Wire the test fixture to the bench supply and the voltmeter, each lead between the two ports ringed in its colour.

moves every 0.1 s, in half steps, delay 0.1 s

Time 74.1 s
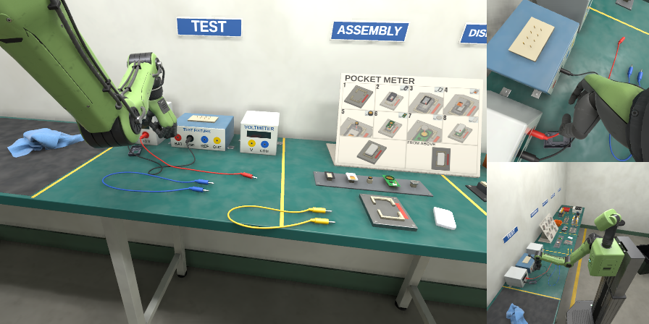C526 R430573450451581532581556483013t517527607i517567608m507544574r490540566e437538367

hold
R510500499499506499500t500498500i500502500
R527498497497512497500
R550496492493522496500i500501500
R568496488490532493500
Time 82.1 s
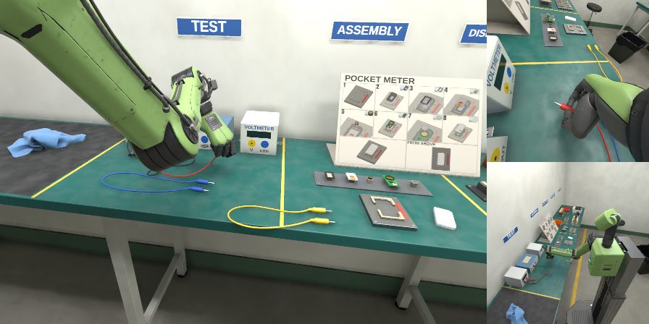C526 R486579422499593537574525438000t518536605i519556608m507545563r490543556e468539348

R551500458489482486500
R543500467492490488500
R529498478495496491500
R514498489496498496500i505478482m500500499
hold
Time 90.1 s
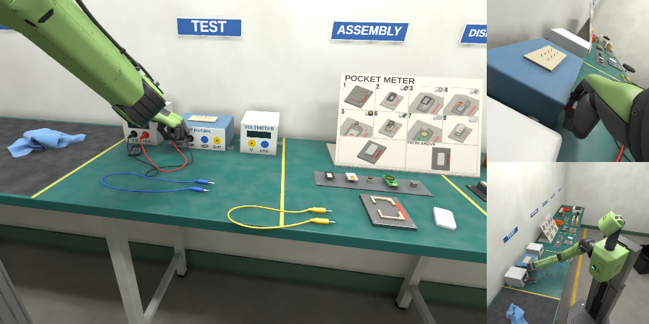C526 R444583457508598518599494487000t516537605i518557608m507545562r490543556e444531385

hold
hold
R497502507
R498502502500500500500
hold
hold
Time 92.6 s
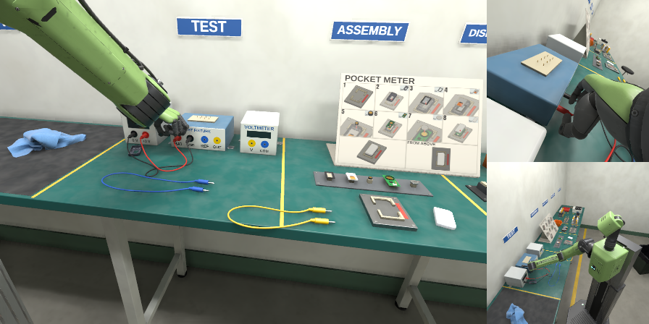C526 R442578455511598519599492488012t517527606i517567607m507543573r490540565e447531384

R492478487504498497500m500500501r500500501
R495488493502498500500
hold
hold
hold
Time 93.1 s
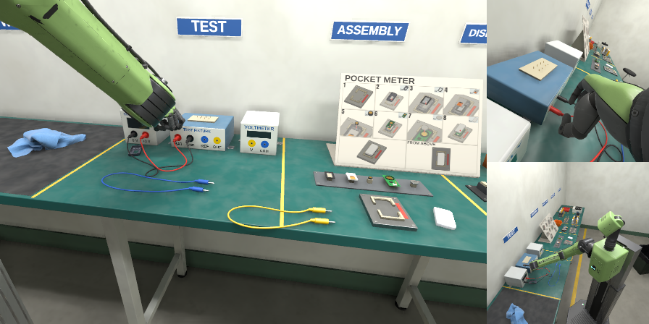C526 R440573452512597522599490490012t517527606i517566607m507543574r490540566e449530382

R500496500
R500486500e500486500
R500468500e500468500
R500454500e500454500
R500444498e502450502
R502440498e502450502
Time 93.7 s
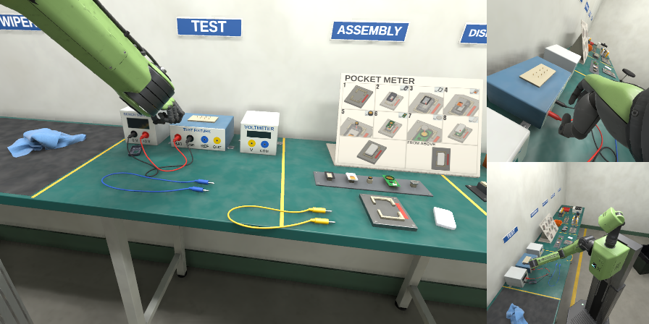C526 R440565452512597522599490490012t517527606i517566607m507543574r490540566e449525382

R502446500e502452502
R502452500e500452500
R500454500e500454500
R500456498e500454500
R500464498e499458496
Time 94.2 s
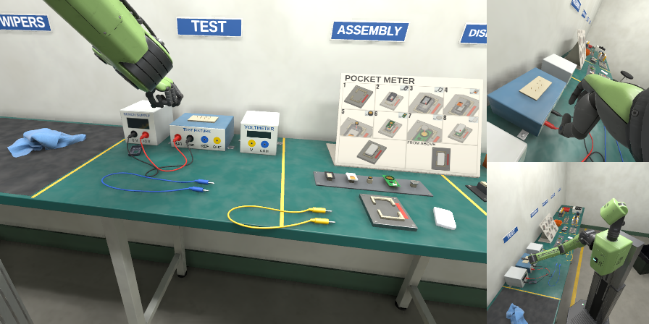C526 R440552452512597522599490490012t517527606i517566607m507543574r490540566e450512383

hold
R502494500
R500500500
hold
hold
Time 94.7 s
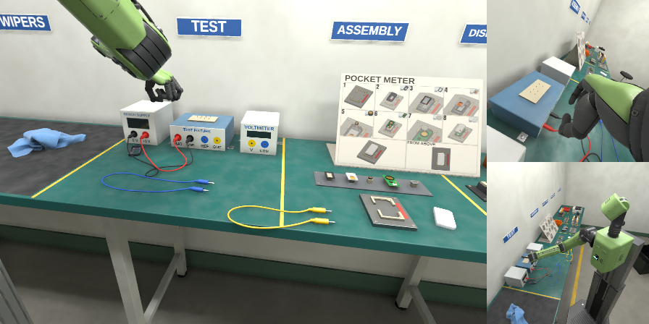C526 R441549452512597522599490490012t517527606i517566607m507543574r490540566e449506382

hold
B500500495
B500500483
B500500466
R504500499 B500500450
R504500499500500500500 B500500438
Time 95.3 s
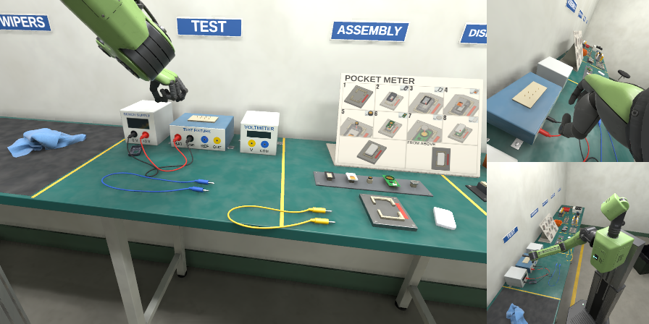C526 R450549449513597521598490484012t517527606i517566607m507543574r490540566e456506377

B500500430
B500500426
R499500498 B500500425
B500500428
B500500435
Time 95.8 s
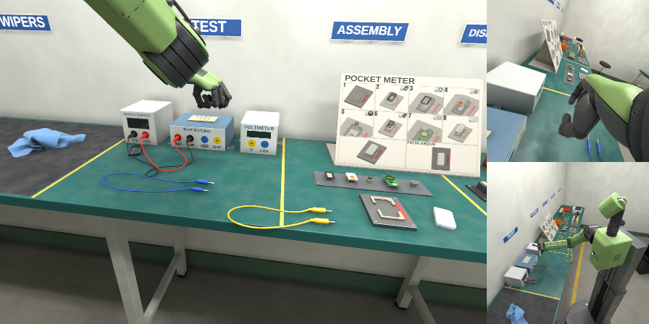C526 R483549432518597517592490462012t517527606i517566607m507543574r490540566e472506362

R500498500 B500500446
R498498501 B500500459
B500500475
hold
R497498502
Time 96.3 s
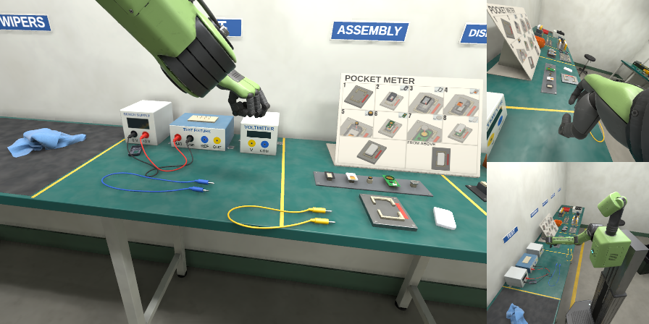C526 R506549413520597514584490446012t517527606i517566607m507543574r490540566e482506346

hold
hold
hold
hold
R492506503506504501500t500498500i500502500
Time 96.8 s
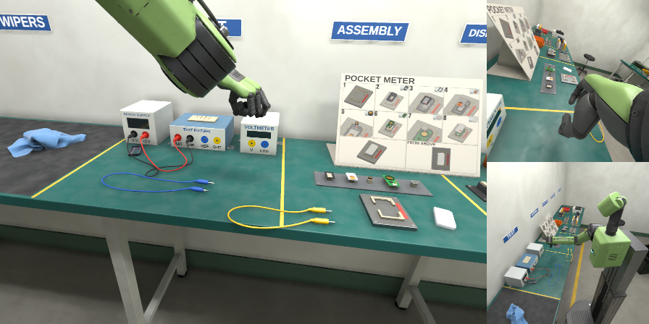C526 R505549413520597514584490447012t517527606i517566607m507543574r490540566e482506347

R483514508510510503500
R468528507516520505500
R455540504519530508500
R442556496519538508500
R436566491517544510500
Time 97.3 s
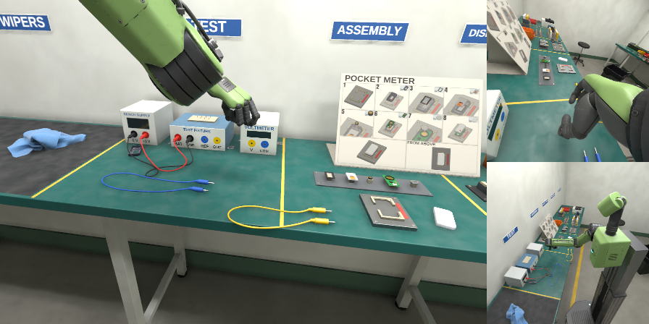C526 R498555415519596522574501433015t517526606i517568607m507543574r490540566e477510348

R431574485512544509500
R430576477504542509500
R432576469498538507500
R433574465494534505500
R441564465491528504500
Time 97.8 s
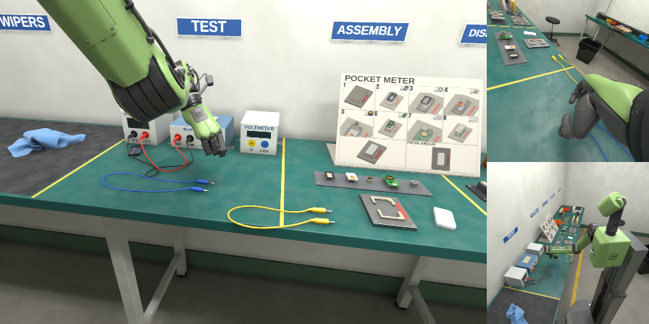C526 R481574409521596520545509411015t517526606i517568607m507543574r490540566e462518350

R449552469491522504500
R462538473492514503500
R474524482496510501500
R487512490
hold
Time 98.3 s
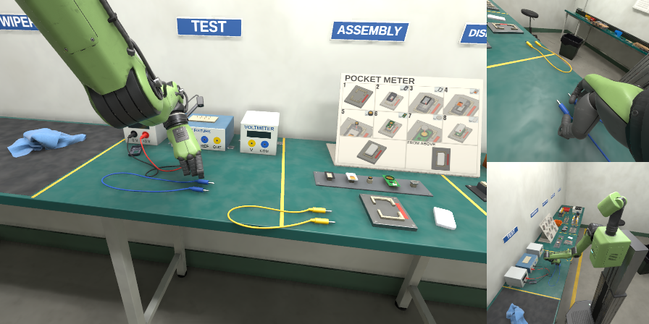C526 R471585401522597511530504405015t517526606i517568607m507543574r490540566e453521351

hold
hold
R502502499498500501500
R503508498496502501500
R505514496496502501500
R506518495496502501500
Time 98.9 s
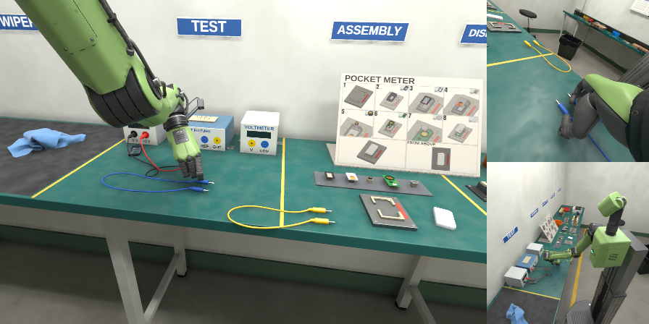C526 R471586401521597509529502404015t517526606i517568607m507543574r490540566e452521351

R506520495496502501500
R505520496
R502518499498500501500
R500516500
R500510500
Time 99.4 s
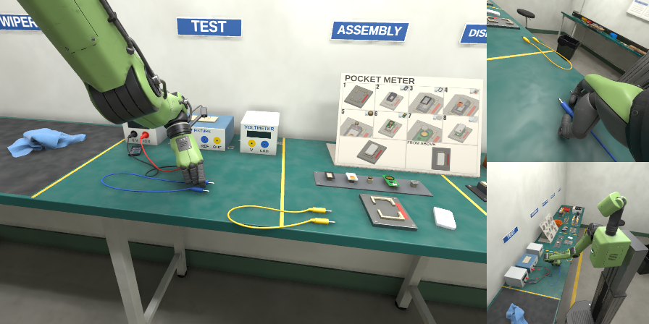C526 R473591400520598506528500404015t517526606i517568607m507543574r490540566e451520354

R499510498500500500500
Ri499501501
hold
R500502500500500500500
Rt499500501
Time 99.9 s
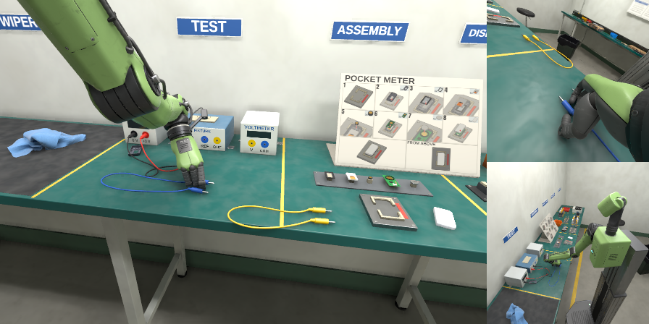C526 R473592400520598506528500404015t518526606i517568607m507543574r490540566e451520355

hold
hold
hold
R502500499t500504501i500496501
R503498498
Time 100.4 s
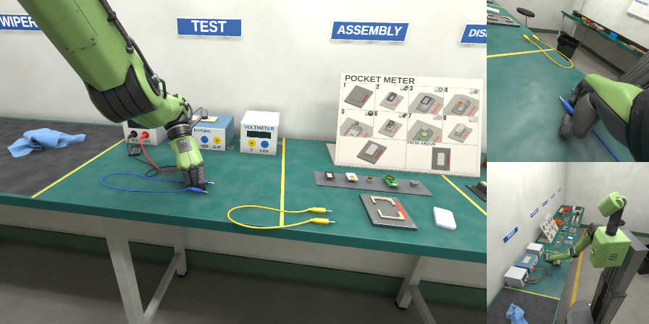C526 R473592400520598506528500404014t517526606i517568608m507543574r490540566e451520355

Rt500504500i501495500
Ri501494499
Rt500502500i501494500
Rt500502500i500495500
R500498500t500503500i500495500
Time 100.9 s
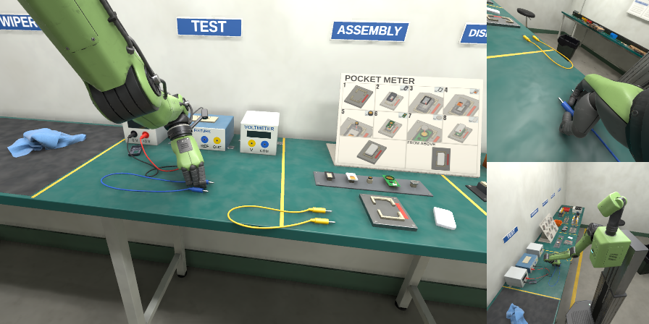C526 R473592400520598506528500404006t517531607i518560608m507543574r490540566e451520354

Ri500500499
Rt501507496i502492495m500500499r500500499
Rt502516490i503484489m500500497r500500497
Rt503521486i505479485
R500498500500500500500t503520488m500500497r500500497
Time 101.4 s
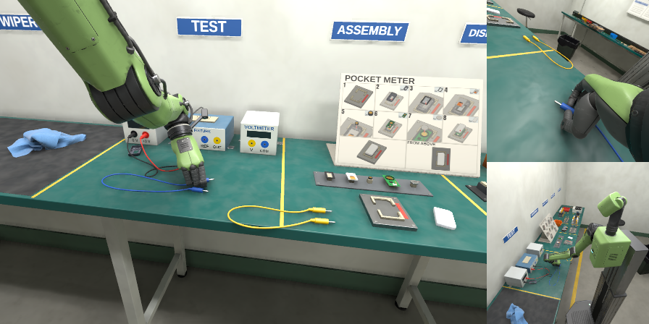C526 R473592400520598506528500404000t517535604i520556606m507543572r490540564e451520354

R500494500t504521488i504479486m500500497r500500497
R500488503m500500497
R500480510503496500500m500500497r500500497
R502470519505490504500i505479484m500500497
R501462534508478507500m500500497r500501497
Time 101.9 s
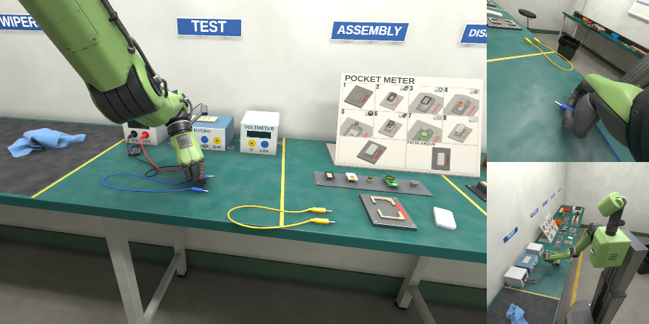C526 R473589401520598507530501405000t517536605i519556608m507544568r490540560e452520354

R499458551511468512500
R497460565512456516500m500500497r500501498
R493466570513446518500
R489474571513442518500m500501498r500501499
R485484566514440515500
